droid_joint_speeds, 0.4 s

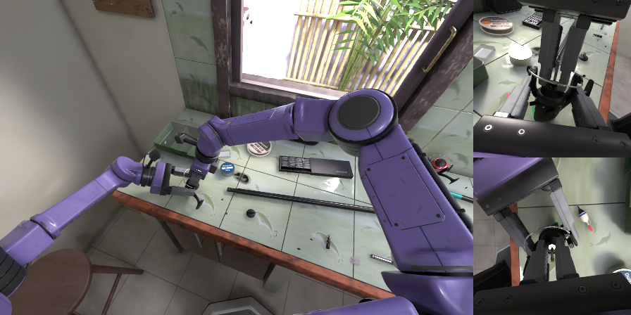R joints 106 6 52 78 122 48 -35, 529 66 75, 0 39 -92, 93 -33 -14, 15. L joints 54 43 106 77 120 70 -111, 529 80 55, -9 -92 -39, -100 8 4, 62. Torso joints 706. Base. Head -9 50. Camera 126 -11 657, 63 -10 -77, -15 -99 0

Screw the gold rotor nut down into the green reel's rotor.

[0.00, 0.00, 0.00, -0.01, 0.00, 0.00, 0.00, 0.90, 0.00, 0.00, 0.00, 0.00, 0.00, 0.00, 0.00, 0.45, 0.000, 0.000, 0.000, 0.000, 0.00, 0.00]
